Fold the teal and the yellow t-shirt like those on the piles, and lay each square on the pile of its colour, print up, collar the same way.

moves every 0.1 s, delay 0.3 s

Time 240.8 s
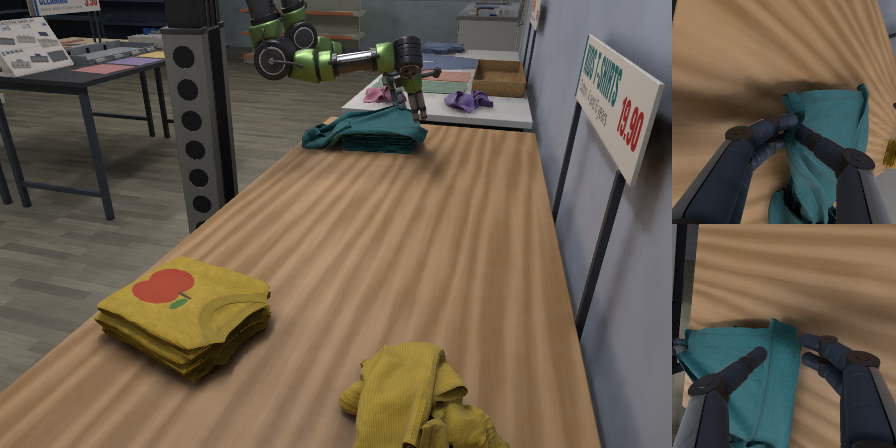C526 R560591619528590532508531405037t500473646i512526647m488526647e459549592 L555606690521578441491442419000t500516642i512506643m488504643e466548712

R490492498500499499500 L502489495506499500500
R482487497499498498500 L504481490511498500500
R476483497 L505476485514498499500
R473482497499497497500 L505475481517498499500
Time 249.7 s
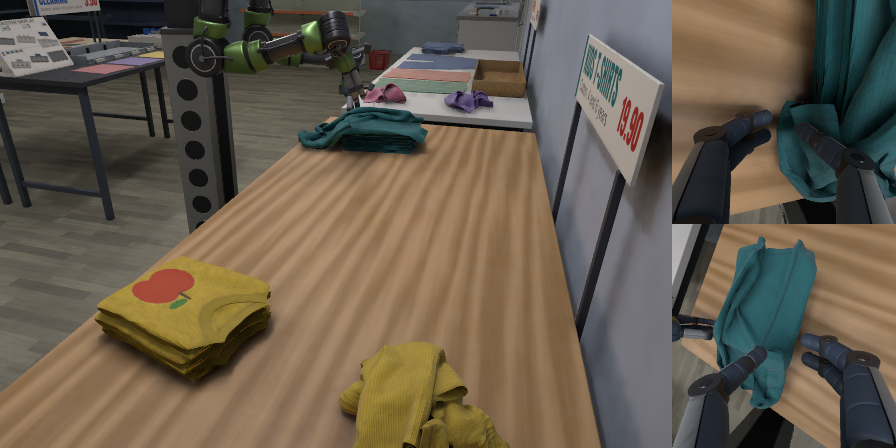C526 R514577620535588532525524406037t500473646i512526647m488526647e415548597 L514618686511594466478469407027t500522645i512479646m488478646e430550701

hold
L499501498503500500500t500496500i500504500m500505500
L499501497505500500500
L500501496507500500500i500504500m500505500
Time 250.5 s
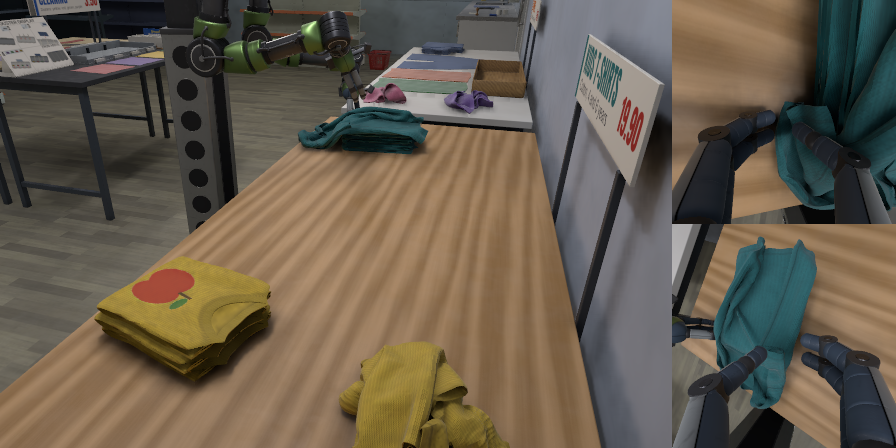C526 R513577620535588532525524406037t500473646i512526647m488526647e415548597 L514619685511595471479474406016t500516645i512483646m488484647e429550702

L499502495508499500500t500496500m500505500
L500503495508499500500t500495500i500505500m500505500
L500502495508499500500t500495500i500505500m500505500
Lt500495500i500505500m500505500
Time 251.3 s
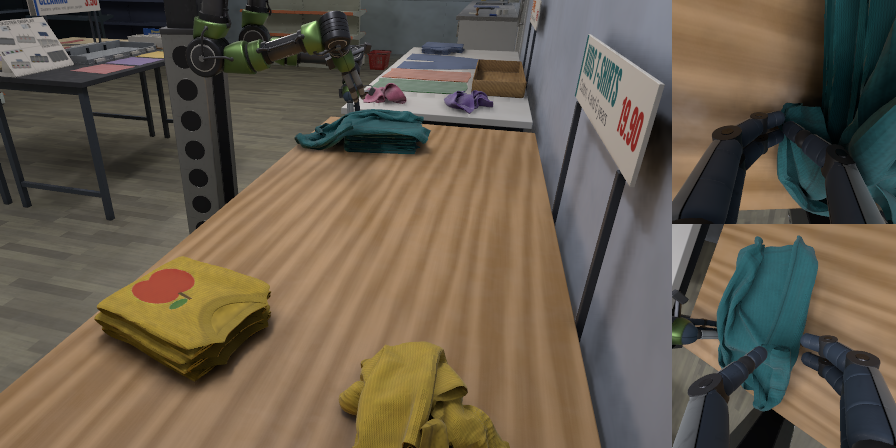C526 R513577620535588532525524406037t500473646i512526647m488526647e415548597 L514620682510598485480487403000t500506646i512493647m488494647e428550703

Lt500485493i500511495m500513494
Lt500473483i500520489m500523488
Lt500466475i500527483m500529482
hold
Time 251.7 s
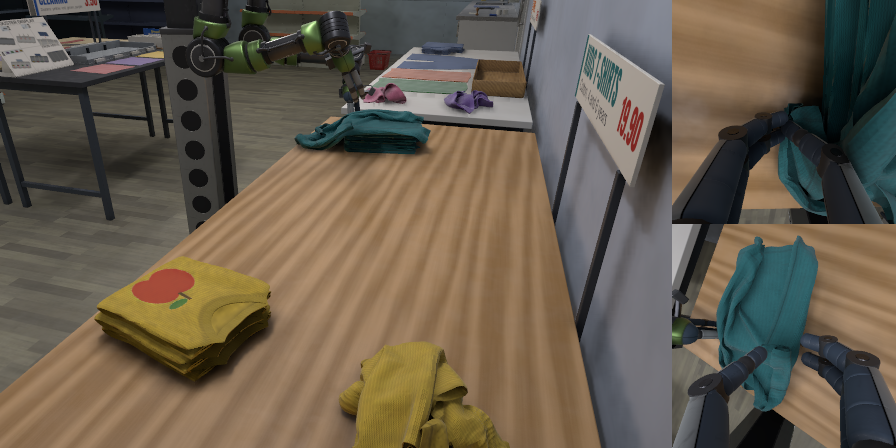C526 R513577620535588532525524406037t500473646i512526647m488526647e415548597 L514620682510599486480488403000t500504647i512497647m488496648e428550704

Lt500476483i500520488m500522487
Lt500488492i500509495m500512494
Lt500496498i500502499m500504498
Lt500496498i500502499m500504498
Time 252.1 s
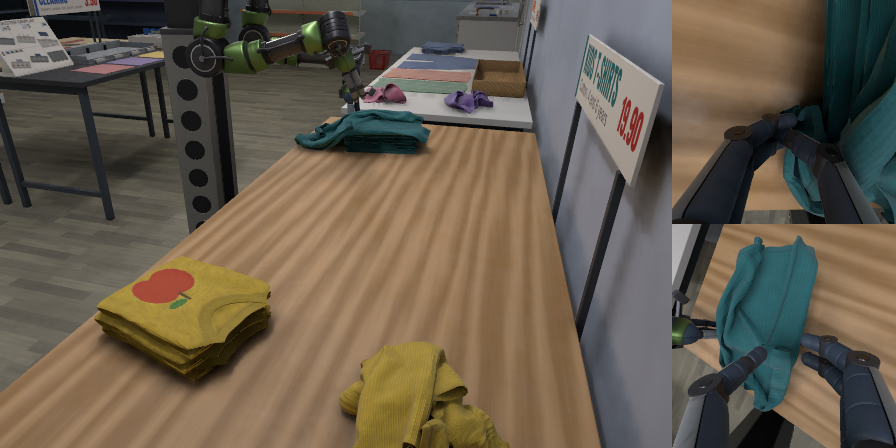C526 R514577620535588532525524406037t500473646i512526647m488526647e415548597 L514620682510599486480488403000t500491639i512507641m488507642e428550704

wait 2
L499500503498500500500
L499499507496500500500
L500495510494501499500
L500490512493501498500
L500486511492502498500
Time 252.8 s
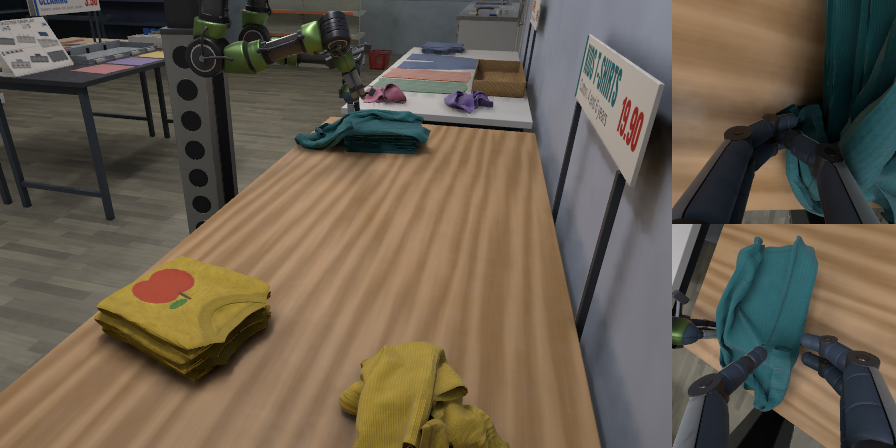C526 R514577620535588532525524406037t500473646i512526647m488526647e415548597 L514620683510598485480487403000t500492640i512505642m488506643e428550703

L500484509493502499500
L500483507493502499500
L500482506494502499500t500492495i500506497m500508496
L500484505495502499500t500489493i500509495m500510494
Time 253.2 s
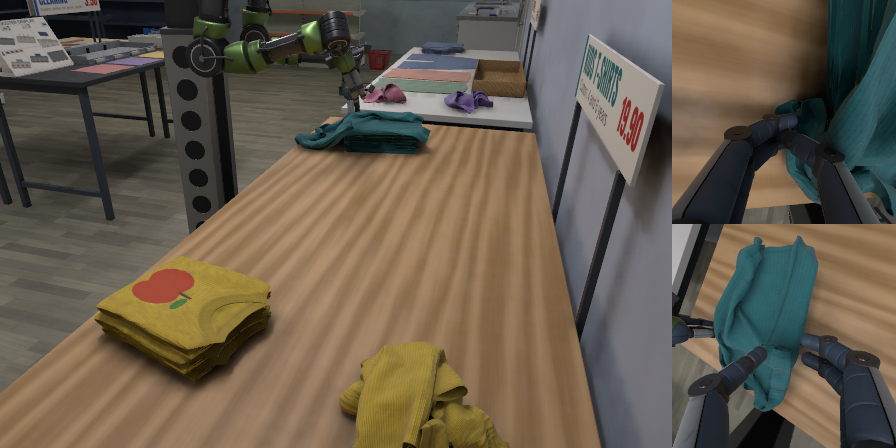C526 R514577620535588532525524406037t500473646i512526647m488526647e415548597 L514617686511597477479479404000t500492640i512505642m488506643e428550701

L499488503497502499500t500512505i500491504m500491503
L499493502t500513505m500490503
Lt500512505m500491503
hold
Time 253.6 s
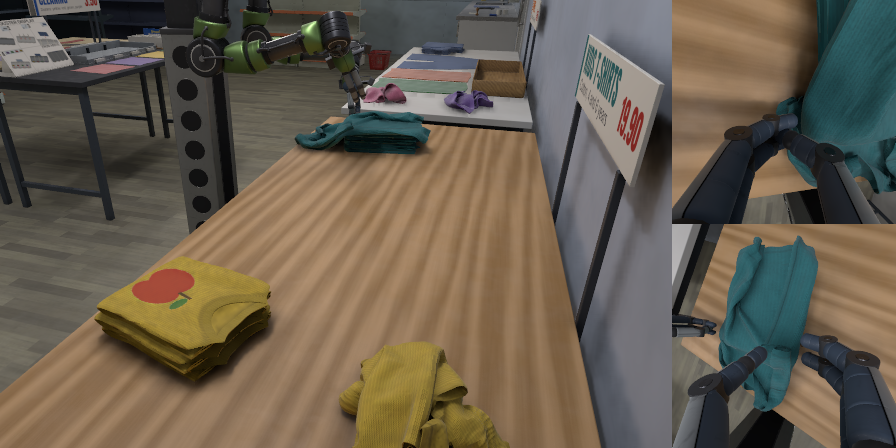C526 R514577620535588532525524406037t500473646i512526647m488526647e415548597 L514611688512595470476474406000t500492640i512506642m488506643e429550701

Lt500511505i500491504m500491504
hold
Lt500512504
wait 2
Lt500511504
R499497500 L499497500i500490505
R499490500e500491500 L499490500m500490505e500491500
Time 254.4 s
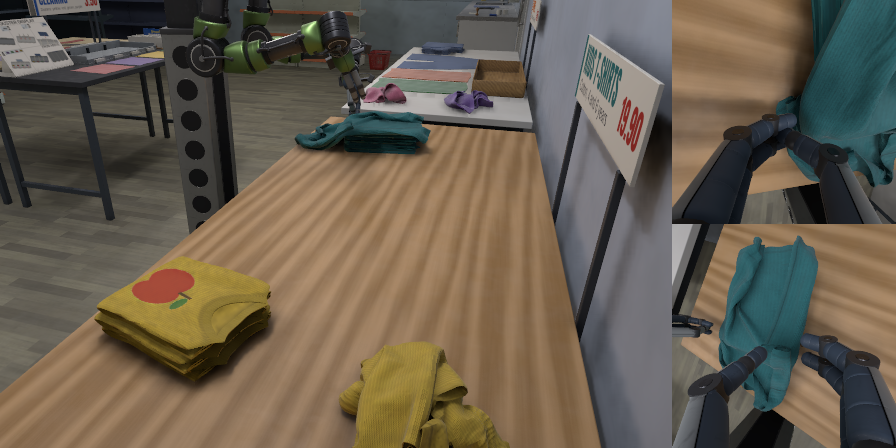C526 R514577620535588532525524406037t500473646i512526647m488526647e415548597 L514610688512594469476473407000t500495640i512505643m488505643e429550701

R499480500e500482500 L499480500t500510504e500482500
R499472500e500474500 L500472500e501474500
R499470500e500472500 L499470500t500511503m500489505e501472500
R499473500e499472500 L499473500i500489505e501472500
R499480500e499477500 L499480500t500510503e501477500
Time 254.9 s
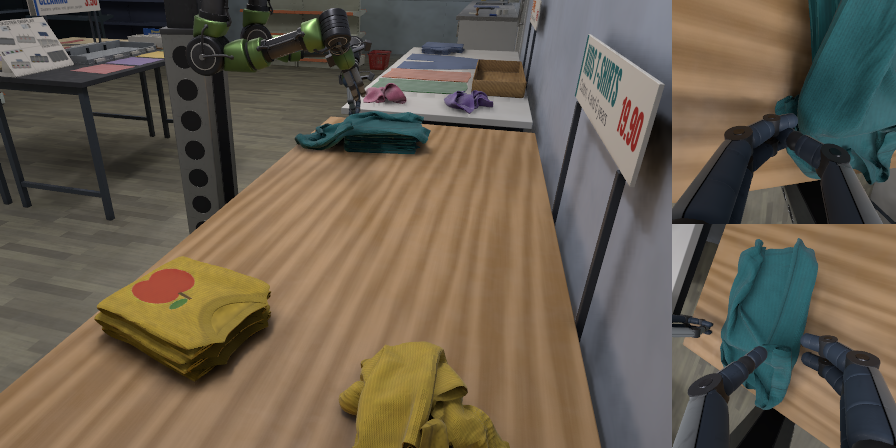C526 R514573620535588532525524406037t500473646i512526647m488526647e415544597 L514606688512594469476473407000t500496639i512506643m488506643e429546701

Lt500509503
Li500488506m500488506
Lt500509503
hold
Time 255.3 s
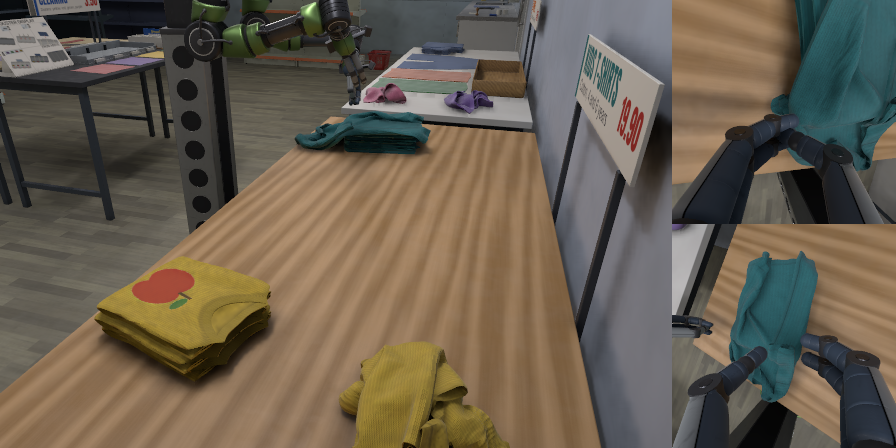C526 R513565620535588532525524406037t500473646i512526647m488526647e415536597 L514598688512595469476473407000t500497639i512507642m488507642e429538701

Lt500509503
hold
R500500500 L499499499499500500500t500510502
R504501500499498499500 L502494499498501497500t500515503i500482507m500482507
R509502500499496498500 L506488499498503494500t500525504i500471508m500471508
R516504499498493496500 L513478497497506490500t500532505i500466508m500466508
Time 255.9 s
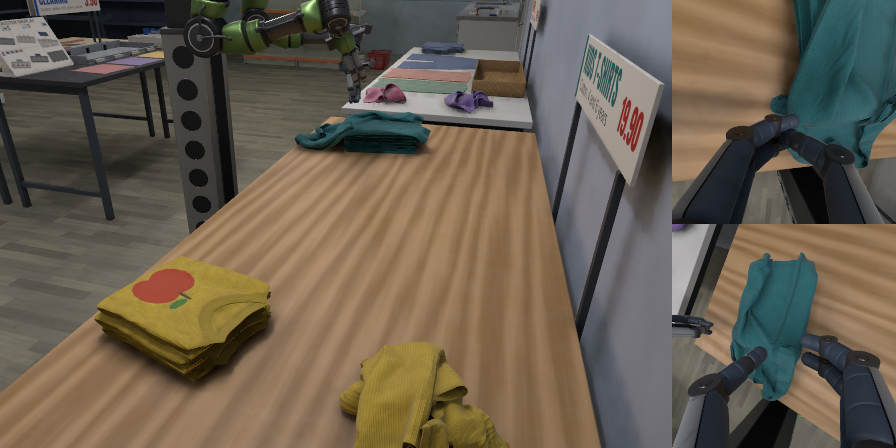C526 R514564620535588532525524406037t500473646i512526647m488526647e415536597 L514598688512594469476473407000t500498638i512508642m488508642e429538701

R522507498498491496500 L518471495497508488500t500533506i500467509m500466509
R528509498497488495500 L524468492498510486500t500531506i500467510
R532511498497487495500 L528469491499512485500t500516503i500478504m500477504
R534513498496486494500 L532476488499514486500t500503501i500490500m500490500
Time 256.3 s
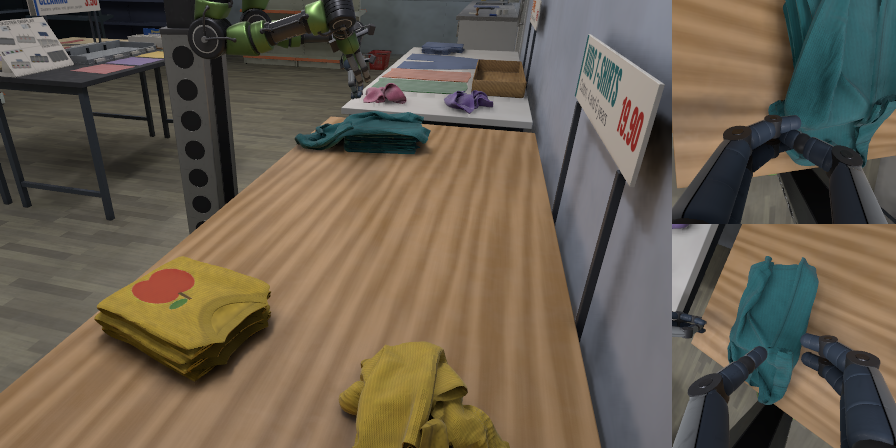C526 R518566620536588532531521407037t500473646i512526647m488526647e420537596 L518592687518592466468473409004t500515640i512493645m488494645e430538701

R535514498496485494500 L536484486500516488500m500496499
R534514499496485494500 L538492483501517490500t500498501i500499499
R532514499496486495500 L539496481501517491500t500498501
R530514499497487495500 L539498479502517492500t500498501m500500499
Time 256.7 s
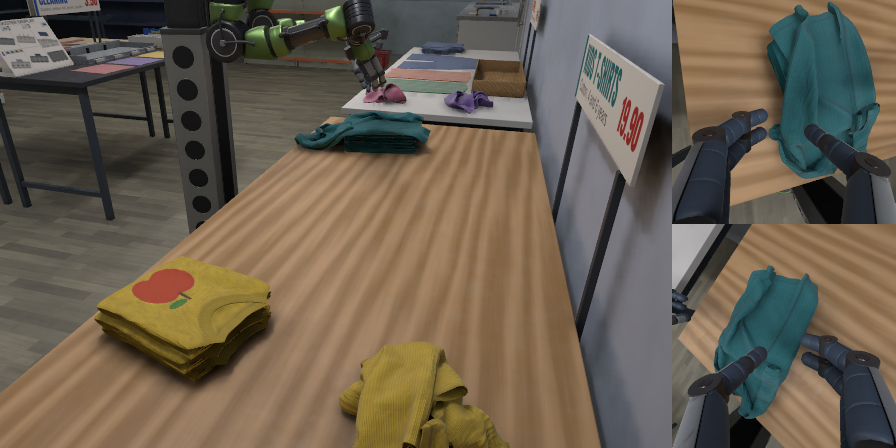C526 R529570619536587534546515413037t500473646i512526647m488526647e433539595 L528584684527588462452478415041t500530643i512473648m488472648e437539703

R529514499497488495500 L538499478502517492500t500499501
R530516499497488496500 L538499477503517492500t500499501m500501499
R531518500497487496500 L537499477503517492500i500501499
R534520500497486497500 L537502479503517493500
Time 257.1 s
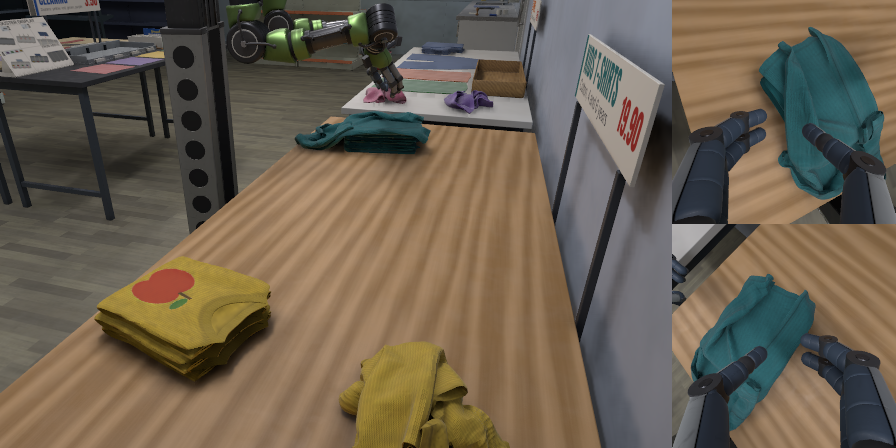C526 R540575619535586537560509421037t500473646i512526647m488526647e445539593 L542583677527587458434485426039t500528644i512473648m488473647e452539705

R536522500497484498500 L535505480503517494500
R536523501497484499500 L533510482503517496500t500499501
R535524501497484500500 L530513483503516498500
R530521501498487500500 L524513486503513499500
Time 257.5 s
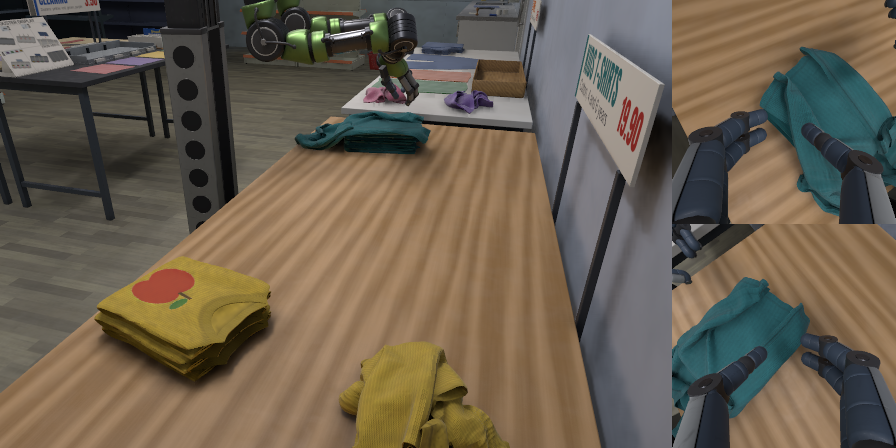C526 R551581619533586540572505431037t500473646i512526647m488526647e459536592 L554584670526586456420493440037t500528645i512474647m488474647e467536704

R524517500498489500500 L518511489502510500500
R514510500 L510506494502506500500
L504502497501503500500
hold
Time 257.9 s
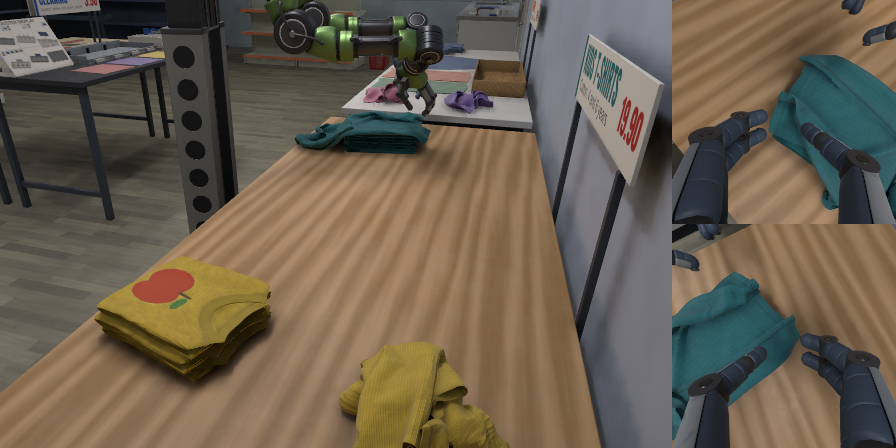C526 R562589620526587542582503443037t500473646i512526647m488526647e476531592 L563588665520587455412496453036t500527646i512474647m488474647e481531703

L498499500
hold
hold
hold
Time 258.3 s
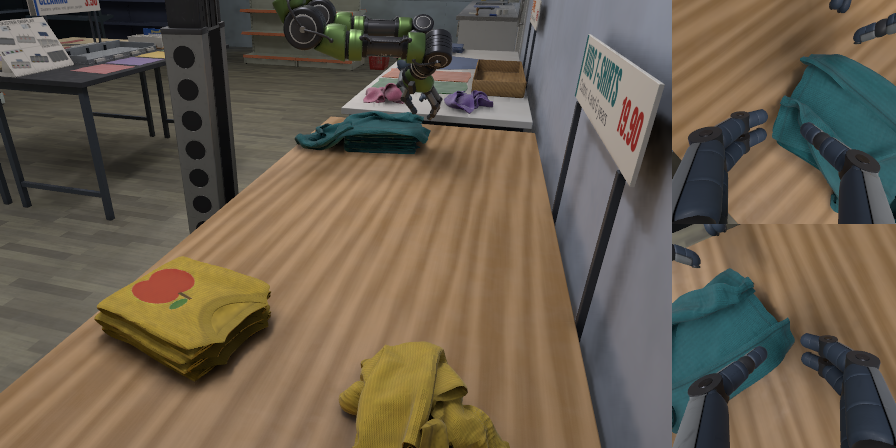C526 R563590620525587542584503446037t500473646i512526647m488526647e478530592 L564589664519587455410497456036t500527646i512474647m488474647e484530702

hold
R500500500
hold
hold
hold
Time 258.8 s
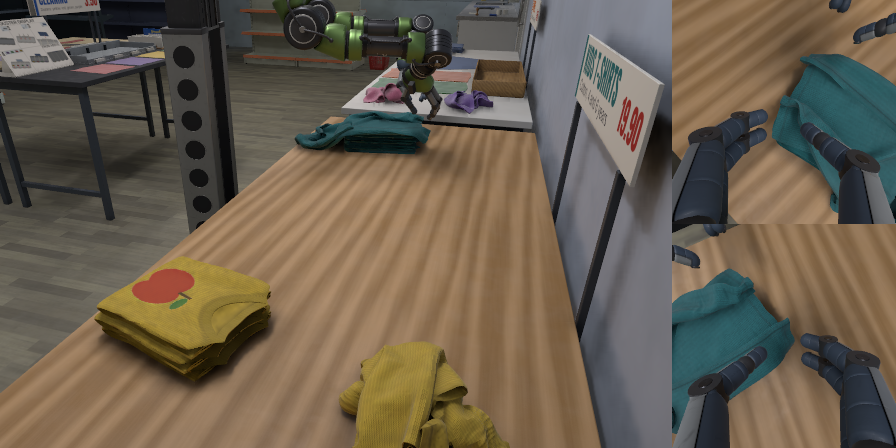C526 R563590620525587542584503446037t500473646i512526647m488526647e479530592 L564589664519587455410497456036t500527646i512474647m488474647e483530702

R499499500501502501500t500504500i500497500m500496500 L499499499500497501500t500499500i500501500m500501500
R500500500501504502500t500505498i500497499m500497499 L499499498500494503500
R500501499501507503500t500513496i500490498m500490498 L499500496501489505500
R501501499502509504500t500503500i500498500m500498500 L500500494501485507500m500501500
R501502498502510505500t500508498i500493499m500493499 L500500493501482508500
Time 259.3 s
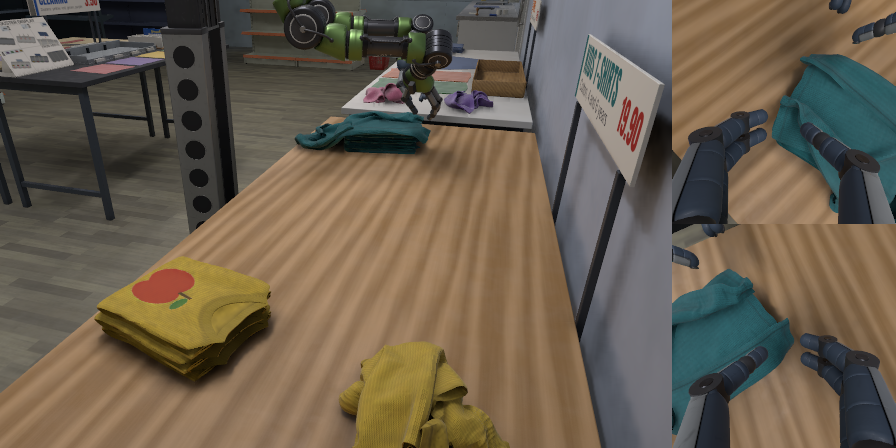C526 R564591620525587542583504444032t500476645i512525646m488524646e479530591 L564589664519588456412496454035t500526646i512474647m488474647e483530702

R501502498503511506500t500495502i500502501m500502501 L500500493501481508500
R501502498503512506500 L499501493502481507500
R502502498502513506500 L499502493502480507500
R502502498502513505500 L499502493502480507500
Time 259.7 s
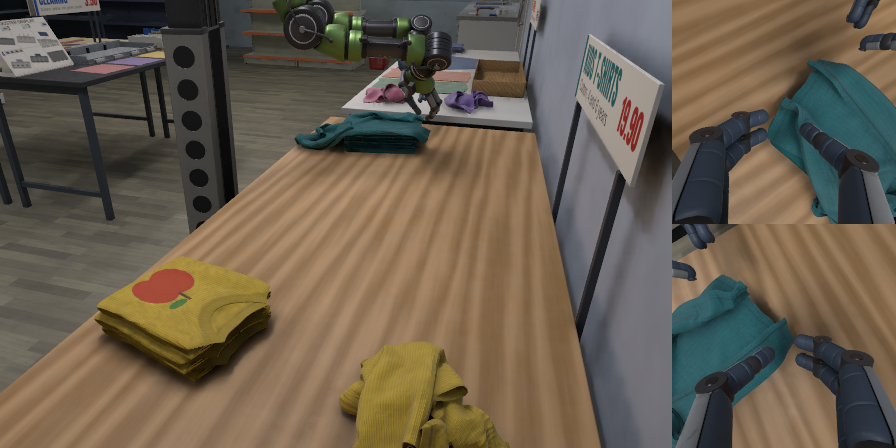C526 R564591619524588541576509436019t500483644i512519646m488519646e479530591 L565589662519590460422489438034t500526646i512475647m488475647e482531702

R501502498502513506500 L500502493502480506500
R501502498503514506500 L500504493502480506500
R501503498503514506500 L500504493503480505500
R502503498503514506500 L500504493503480505500
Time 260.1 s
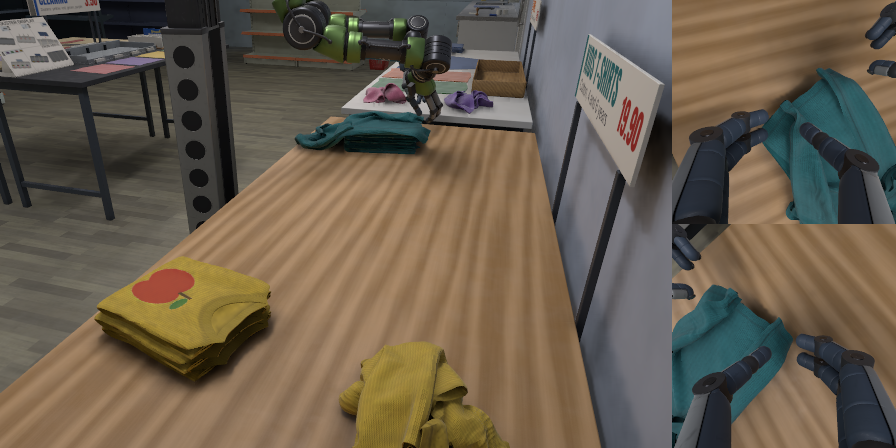C526 R565592618524588540565516426027t500477645i512522646m488521646e478530590 L565590660520592467439485422034t500526646i512475647m488475647e479532701

R502503498503514506500 L500505493503480505500
R502502498503515506500 L500506493503480504500
R502502498503515506500 L500507493503480504500
R502502498503514506500 L500508494504480504500
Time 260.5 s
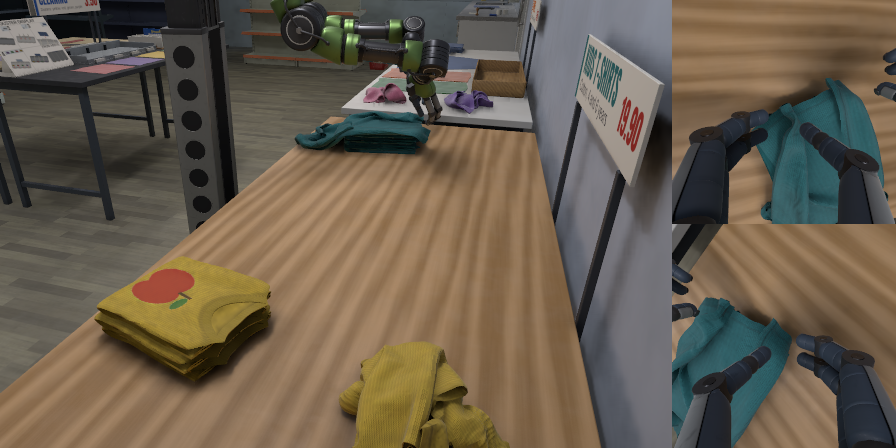C526 R566593618524589539551522417027t500477645i512522646m488521646e477530590 L565592658521595475459485410034t500526646i512475647m488475647e475533700

R502503498503514506500 L500510494504481504500
R502503498503515506500 L500513494505483503500
R502504498503517507500 L500515495504487502500
R502503498503518507500 L500516496504492501500
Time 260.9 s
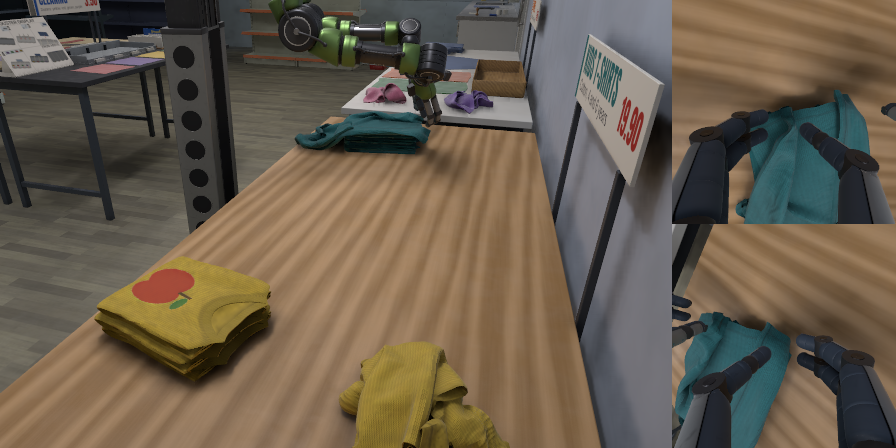C526 R567594617524589538536529411027t500477645i512522646m488521646e476531590 L566595656520596483481487403034t500526646i512475647m488475647e473534699

R502503497503519507500 L501516497503496500500
R502502498503516506500 L501513498
R502502498503513505500 L500511499
hold
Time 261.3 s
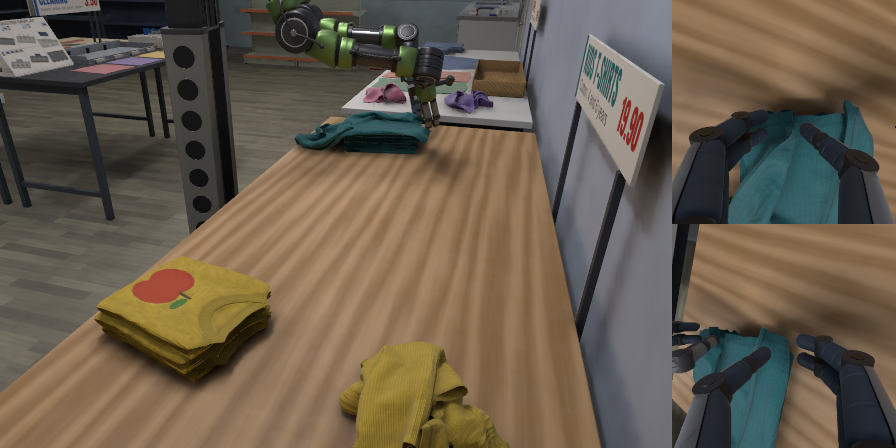C526 R568596616524590536515534407027t500477645i512522646m488521646e473532590 L566600655520598490493492401034t500526646i512475647m488475647e473534697

R500501500501504501500
hold
hold
hold
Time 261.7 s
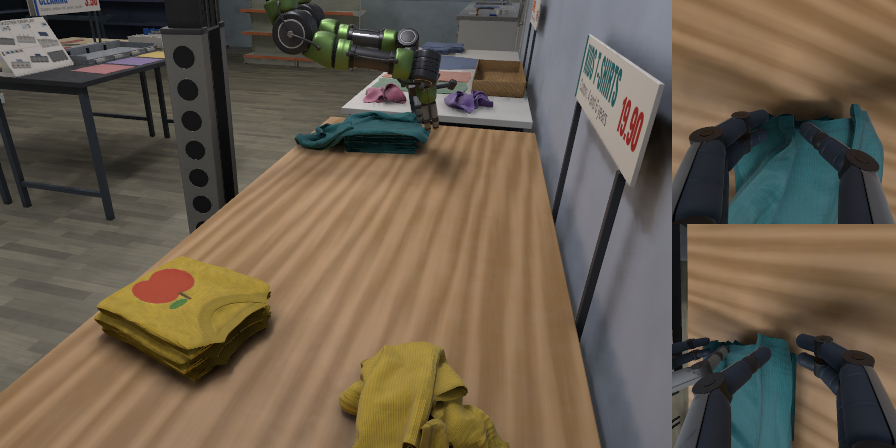C526 R569597616524590536503537407027t500477645i512522646m488521646e472532590 L566603654520598491493492401034t500526646i512475647m488475647e473534697

L500501500t500496500i500504500m500504500
L499503500t500495500i500505500m500505500
Lt500495500i500505500m500505500
L497502500t500495500i500505500m500505500
R499499500 L496502500t500495500i500505500m500505500
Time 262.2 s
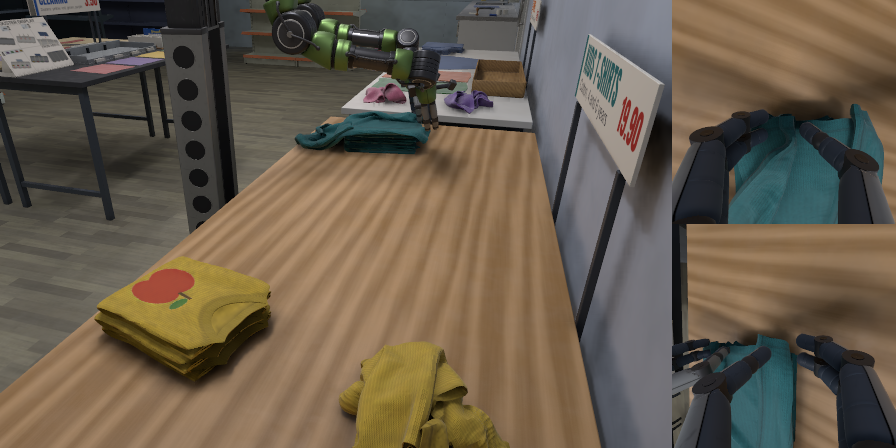C526 R569597616524590536502536407027t500477645i512522646m488521646e472532590 L566603654520598491493493401031t500524646i512477647m488476647e474534697

L495502500t500495500i500505500m500505500
Lt500495500i500505500m500505500
Lt500495500i500505500m500505500
Lt500495500i500505500m500505500
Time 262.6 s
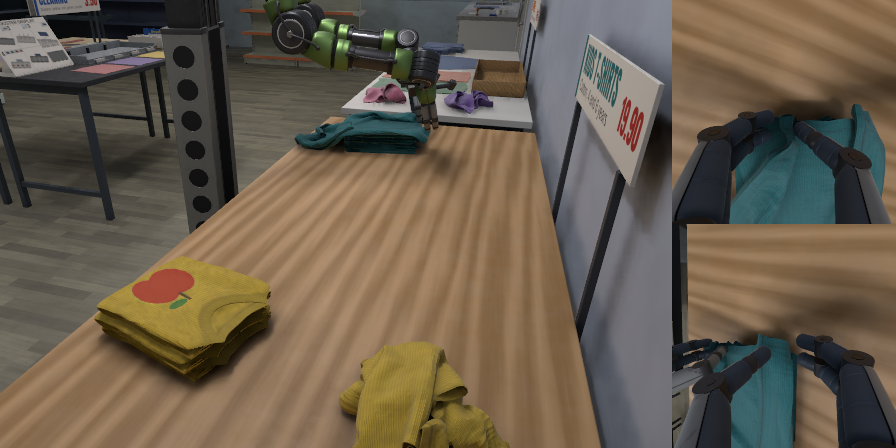C526 R569597616524590536502536407027t500477645i512522646m488521646e472532590 L566603655521597491493493401020t500518646i512483647m488480647e473534697

Lt500495500i500505500m500505500
Lt500495500i500505500m500505500
Lt500494500i500505500m500505500
Lt500494500i500506500m500506500
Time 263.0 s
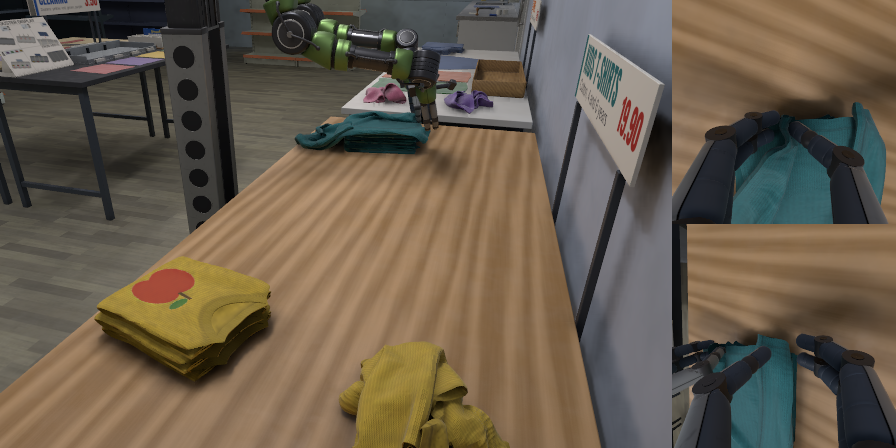C526 R569597616524590536502536407027t500477645i512522646m488521646e472532590 L566603655521597491493493401009t500512646i512488647m488483647e473534697

Lt500494499i500506499m500501499
Lt500493499i500508499m500500499
Lt500496498i500504498m500503499
Lt500485492i500513494m500512496
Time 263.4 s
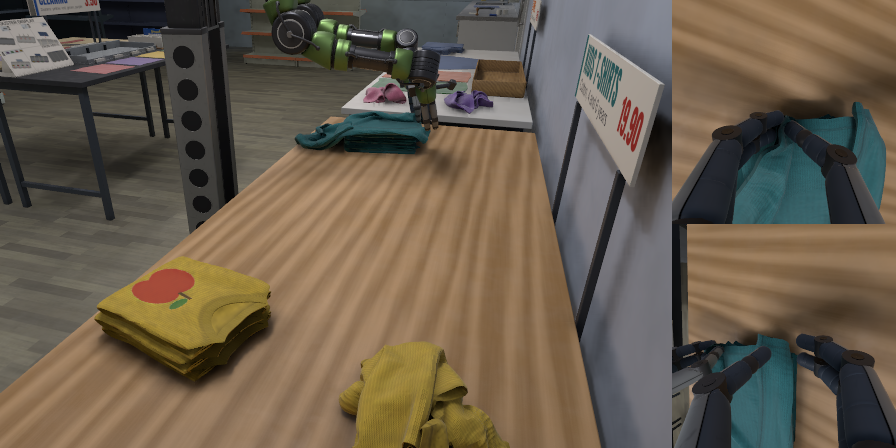C526 R569597616524590536502536407027t500477645i512522646m488521646e472532590 L566603655521597491493493401002t500508647i512492648m488485647e473534697

Lt500473483i500523487m500522491
Lt500467476i500529483m500529487
Lm500525488
Lt500469478
hold
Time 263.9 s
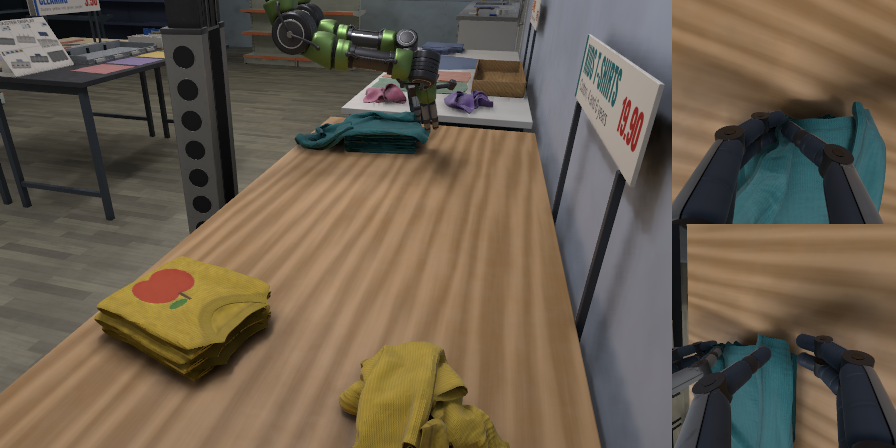C526 R569597616524590536502536407027t500477645i512522646m488521646e472532590 L565604654520598491493493401000t500504645i512493648m488489645e473534697

hold
L499500500
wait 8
R500499503499501500500 L499497502498500500500
R500499505498501501500 L499493505495500500500
R500499510496501501500 L499487510491500500500
R500499513495502501500 L498483514488501500500
R500500516494502502500 L499481518486501499500
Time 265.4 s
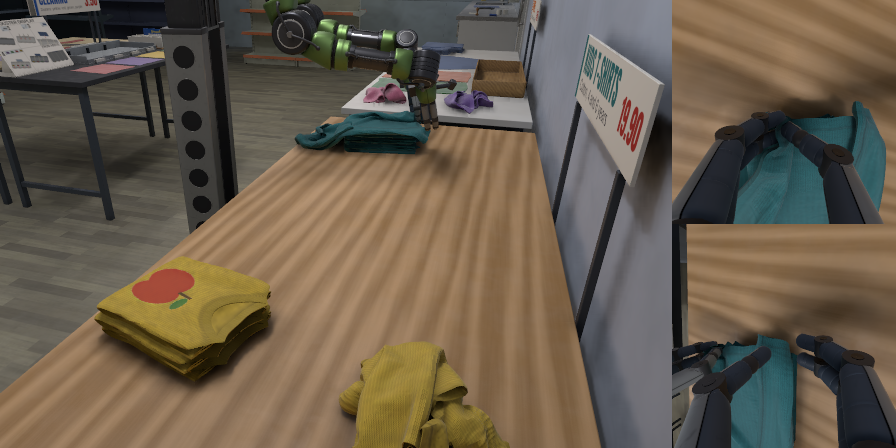C526 R569597616524590535502536407027t500477645i512522646m488521646e472533590 L565603655520597490493491401000t500504645i512493647m488490645e472534698

R501500517493503502500 L499481519485502499500
R501501517492502502500 L499484521485502499500
R501502517492502501500 L499487523485501499500
R501503516492502501500 L499490524486501500500
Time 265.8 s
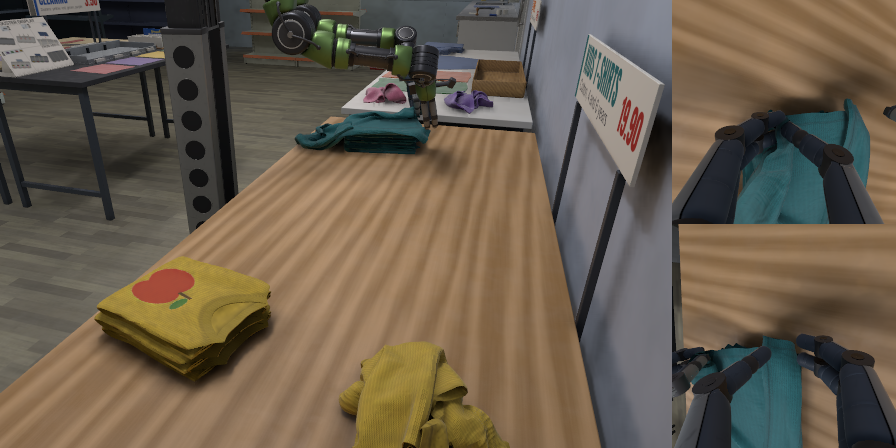C526 R569597621523593529499530405027t500477645i512522646m488521646e471533592 L565598660521595475492477403000t500504645i512493647m488490645e470535701

R501504515491501501500 L499492524487501500500
R501508515490501501500 L499493519490501499500
R500514514490501500500 L499496513
R500519511491501500500 L499498507497500500500
